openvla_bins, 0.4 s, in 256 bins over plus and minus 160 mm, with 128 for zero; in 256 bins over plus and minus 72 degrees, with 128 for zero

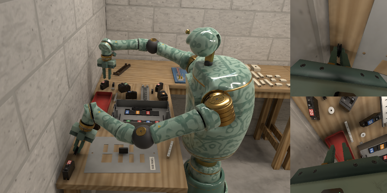R -248 -128 1596, -5 88 46, 97 15 -19, 24. L -321 250 1154, -39 88 28, 92 40 4, 11. Base. Camera 1661, 4 -88 -47

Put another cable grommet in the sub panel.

128 128 128 128 128 128 55 140 87 107 127 128 127 0 128 128 128
